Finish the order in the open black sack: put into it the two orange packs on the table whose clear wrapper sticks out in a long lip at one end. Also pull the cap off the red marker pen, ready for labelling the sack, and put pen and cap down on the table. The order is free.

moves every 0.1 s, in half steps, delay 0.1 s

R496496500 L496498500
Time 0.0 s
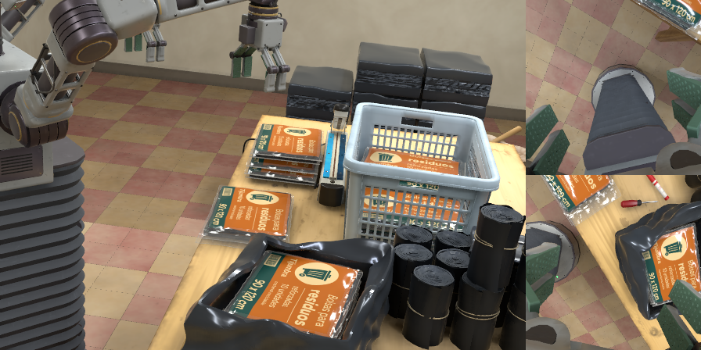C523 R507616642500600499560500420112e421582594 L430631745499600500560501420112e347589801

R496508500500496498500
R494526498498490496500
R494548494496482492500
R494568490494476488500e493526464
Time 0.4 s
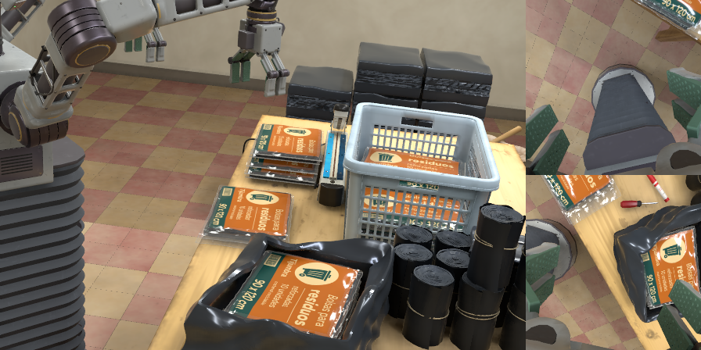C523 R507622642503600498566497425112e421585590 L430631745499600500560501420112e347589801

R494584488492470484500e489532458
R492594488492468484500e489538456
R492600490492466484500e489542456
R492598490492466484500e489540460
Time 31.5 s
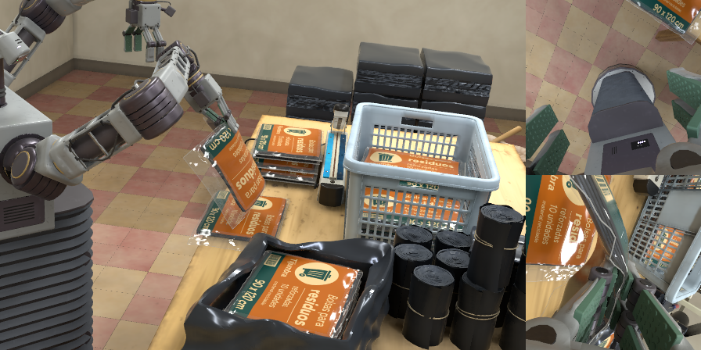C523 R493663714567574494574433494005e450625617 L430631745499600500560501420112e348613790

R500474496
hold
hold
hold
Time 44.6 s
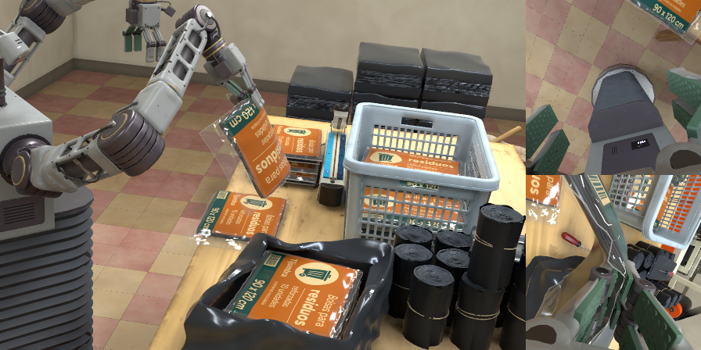C523 R509635670565575490574434489005e444639590 L430631745499600500560501420112e348613790

R531468397500506498500
R533474395500506498500
R531480393498508500500
R531484393
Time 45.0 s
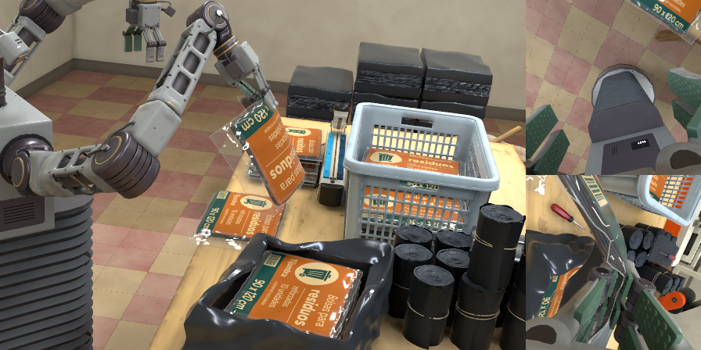C523 R516630648564575488574434486005e443648583 L430631745499600500560501420112e348613790

R531490395498506498500
R531492395500506498500
R533492393500508498500
R533492391498506500500
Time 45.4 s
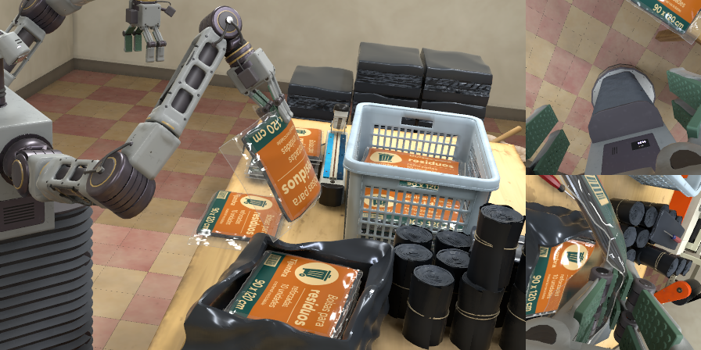C523 R524629625563576485574435483005e442657579 L430631745499600500560501420112e348613790

R531492393498506500500
R531492393500506498500
R531496397500506498500
R529504397498506498500
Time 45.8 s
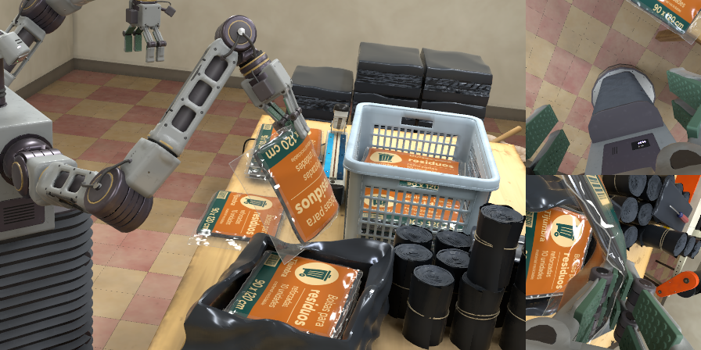C523 R531629602562577483574436479005e441662577 L430631745499600500560501420112e348613790

R526526407498506498500
R518548426498506498500
R511570448
R501580472
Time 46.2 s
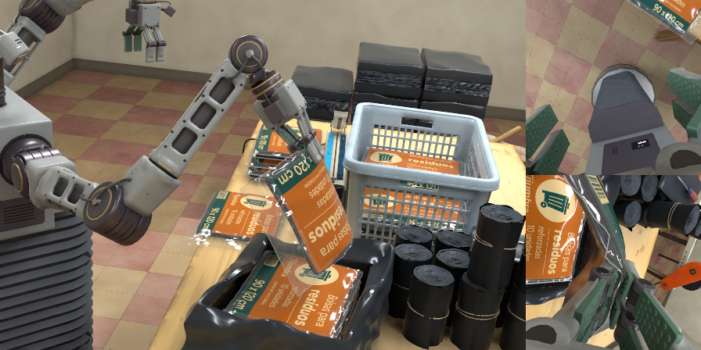C523 R537638584561577481574436477005e442674576 L430631745499600500560501420112e348613790

R494584490e494588496
R488582500500502500500
R480582504
R476580507
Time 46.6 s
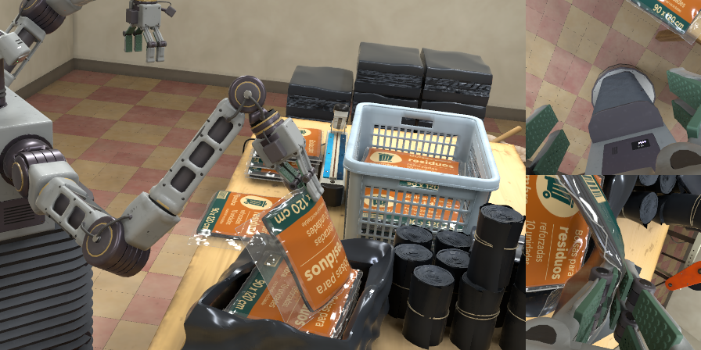C523 R536657582561577480573436476005e440693576 L430631745499600500560501420112e348613790

R474572509500500502500
R470570511500500504500
R466566511500500506500
R464560511502500506500
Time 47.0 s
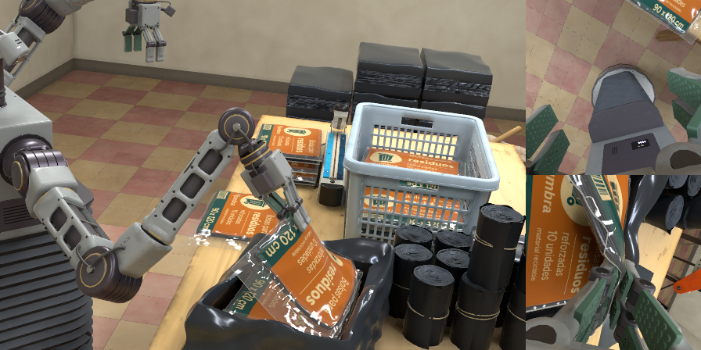C523 R531673583560578480574437476005e436708577 L430631745499600500560501420112e348613790

R462556511
R462554511502500504500e470548505
R460550513500500506500e462532491
R460544513e454518481
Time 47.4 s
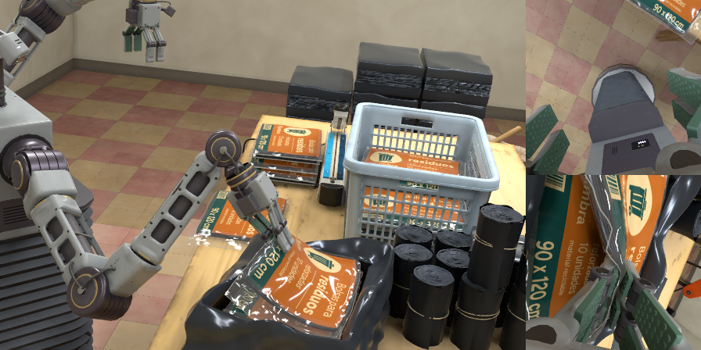C523 R524686585557580481576440476005e429718578 L430631745499600500560501420112e348613790

R460534513e453512479
R460526511502500502500e456510481
R462522511e462506483
R468516509e466500483
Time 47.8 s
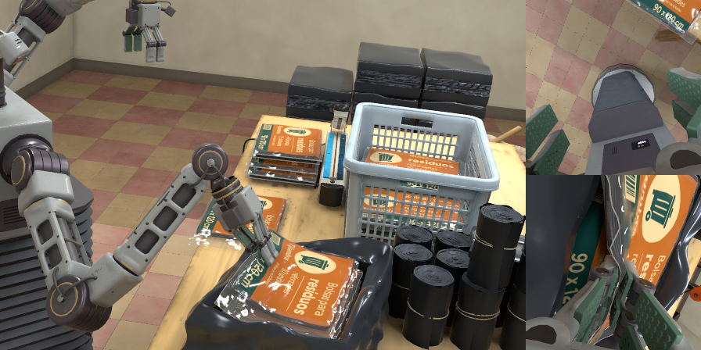C523 R516694588556581481577441475005e419721574 L430631745499600500560501420112e348613790

R480506506e480496488
R490500502
R496496500500500502500
hold
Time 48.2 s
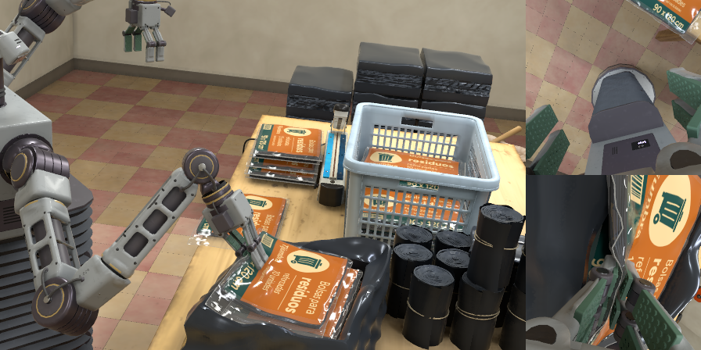C523 R513696589556581481577441475004e416721573 L430631745499600500560501420112e348613790

hold
R504496488
R513498474
R519498462
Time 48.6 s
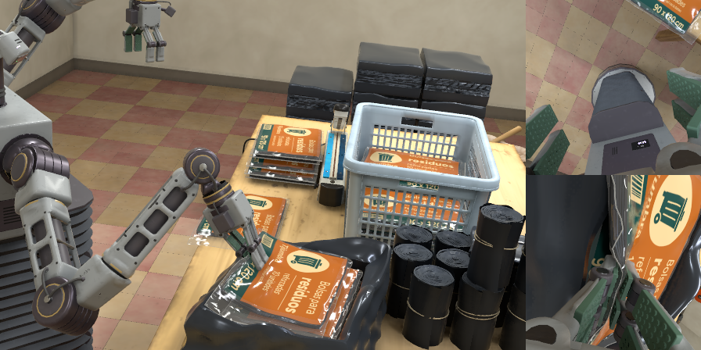C523 R514696587555581481577442475004e416721573 L430631745499600500560501420112e348613790

R521498459
R519500460
R515502466
R504504486
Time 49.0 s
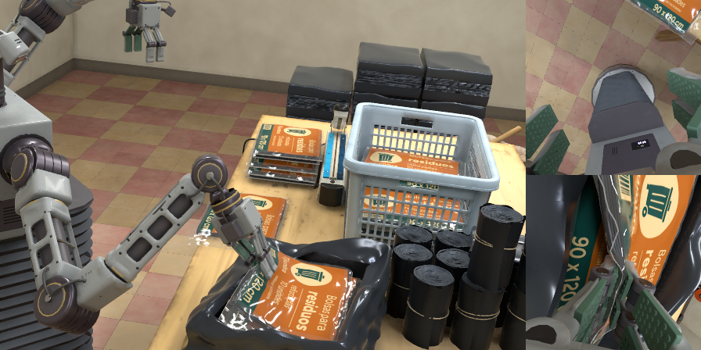C523 R518697579555581482578442476004e417720573 L430631745499600500560501420112e348613790

R490506508
R481504524
R479498531
R481494530
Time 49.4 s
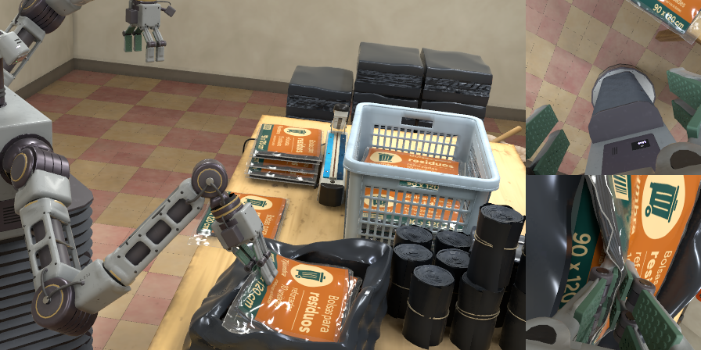C523 R517699581555581482577442476005e415722573 L430631745499600500560501420112e348613790

R483494526
R488496516
hold
hold
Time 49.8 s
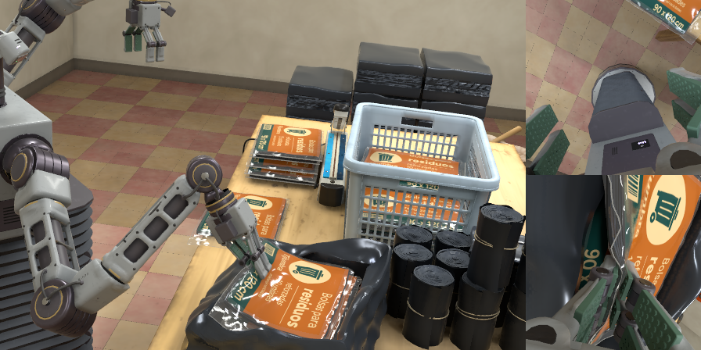C523 R515699585556581481577441476005e415722573 L430631745499600500560501420112e348613790

hold
hold
hold
hold
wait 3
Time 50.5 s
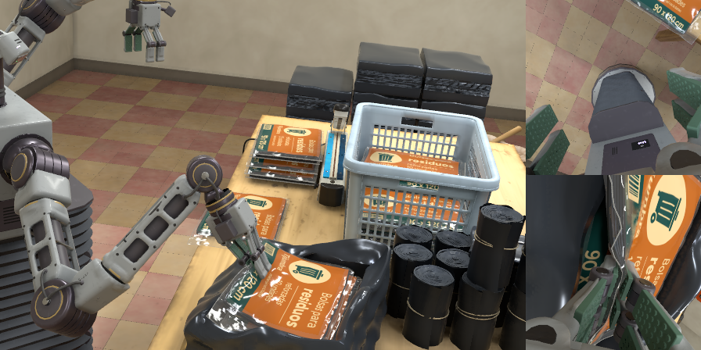C523 R515699585555581481577442475004e415722573 L430631745499600500560501420112e348613790

hold
hold
hold
hold
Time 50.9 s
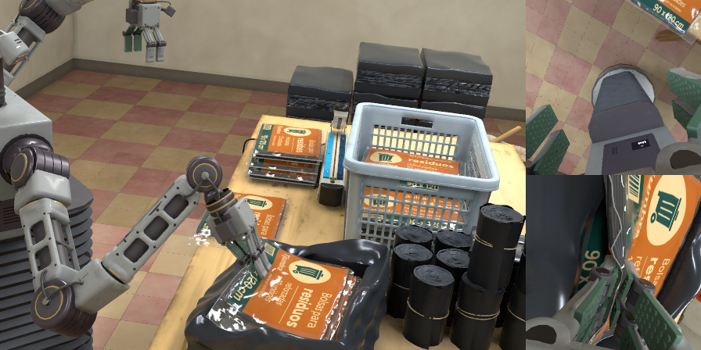C523 R515699585555581481577442475004e415722573 L430631745499600500560501420112e348613790

hold
hold
hold
hold
hold
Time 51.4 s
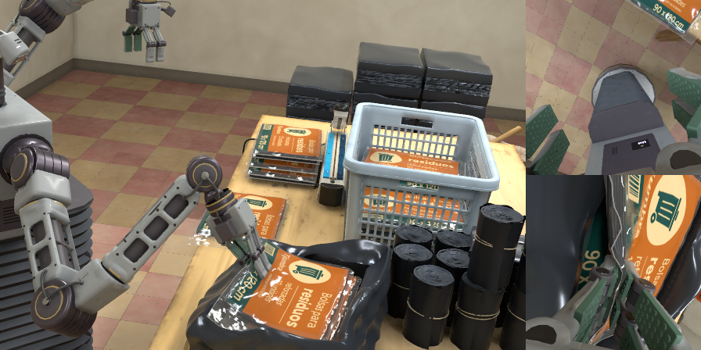C523 R515699585555581481577442475004e415722573 L430631745499600500560501420112e348613790

hold
hold
hold
hold
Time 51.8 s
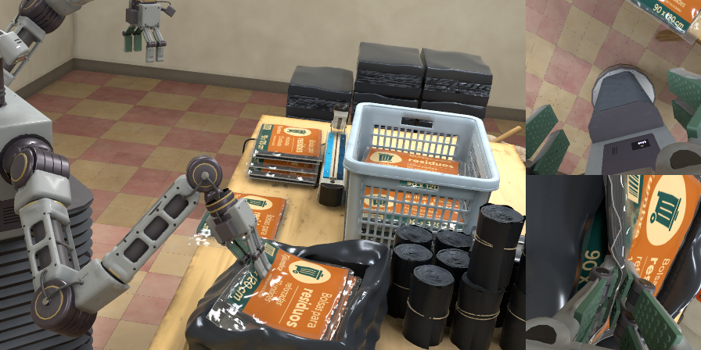C523 R515699585555581481577442475004e415722573 L430631745499600500560501420112e348613790

hold
hold
hold
hold
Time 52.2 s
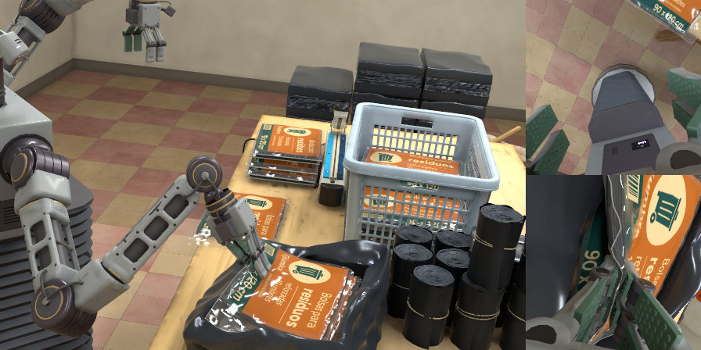C523 R515699585555581481577442475004e415722573 L430631745499600500560501420112e348613790

hold
hold
hold
hold
hold
